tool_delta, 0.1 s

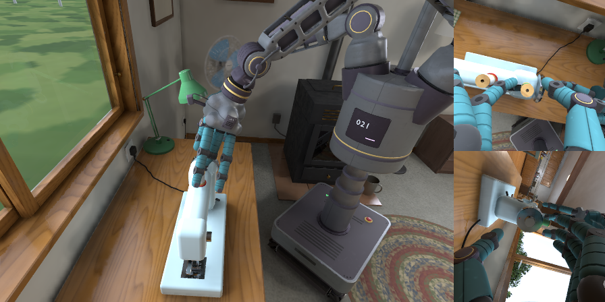R -48 576 840, -3 0 -100, 36 -93 -1, 135, tips 0 -83 232, 37 80 234, 0 81 235, -37 80 235. L -67 485 680, -43 90 0, -18 -8 98, 61, tips 0 46 231, 37 -164 206, 0 -44 234, -37 -164 206. Camera 768, 3 57 82, 100 -5 0

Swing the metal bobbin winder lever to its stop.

R500500500500500500501t500499500i500500500m500500500r500500500 L489496495500500500501t500500500i500500500m500500501r500500501
